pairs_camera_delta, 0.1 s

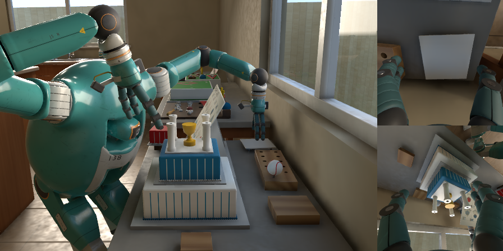R -107 -20 821, 31 85 43, -54 -21 81, 126, tips 0 -72 145, 12 71 147, -12 71 147. L 288 30 1436, 1 97 25, 3 -25 97, 126, tips 0 82 141, 12 -81 143, -12 -81 143. Base. Camera 474, -2 -97 -26

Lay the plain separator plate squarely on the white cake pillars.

R: position x=+0 y=+0 z=+0 grip=-1 thumb thumb_x=+0 thumb_y=+0 thumb_z=+0 index index_x=+0 index_y=+0 index_z=+0 middle middle_x=+0 middle_y=+0 middle_z=+0 | L: position x=+5 y=+9 z=+18 rotation rx=-0.2 ry=-4.0 rz=-1.0 index index_x=+0 index_y=+0 index_z=+0 middle middle_x=+0 middle_y=-1 middle_z=+0 | base forward=+0 left=+0 turn_left=+0.0
